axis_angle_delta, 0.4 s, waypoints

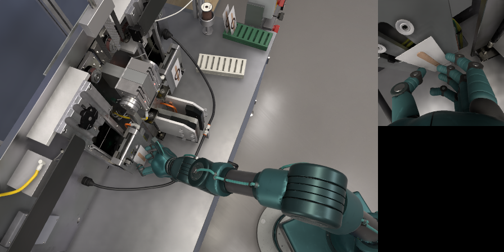R 533 560 62, 55 51 -66, 40 -86 -33, 25, tips 0 -43 144, 35 17 147, 12 -1 140, -12 1 141, -35 -17 119. Camera 227 425 1035, 35 -4 -94, -37 -92 -10

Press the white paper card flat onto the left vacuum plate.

position: -0.1 0.1 1.3; rotation: -0.47 -0.03 -0.88 0.4; gripper: 2.5; thumb: 0.0 0.0 0.0; middle: 0.0 0.0 0.0; ring: 0.0 0.0 0.0; little: 0.0 0.0 0.1
